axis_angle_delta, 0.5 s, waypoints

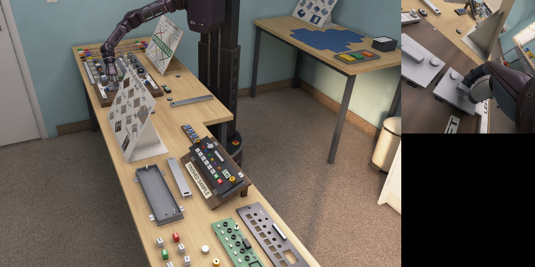R 543 -267 821, 0 0 -100, 57 82 1, 12, tips 14 25 105, 21 49 105, 7 51 105, -9 34 49, -18 31 45. Base. Camera 1732 1240 1707, -66 -50 -55, -60 80 0

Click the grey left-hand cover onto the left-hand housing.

position: 0.1 0.1 -0.2; rotation: 0.33 -0.78 0.53 0.1; gripper: 2.6; thumb: -0.2 -0.7 -0.1; index: -0.1 1.0 -0.1; middle: -0.1 0.5 0.0; ring: 0.0 0.1 0.5; little: 0.0 0.0 0.2
base: 0.0 0.0 0.0
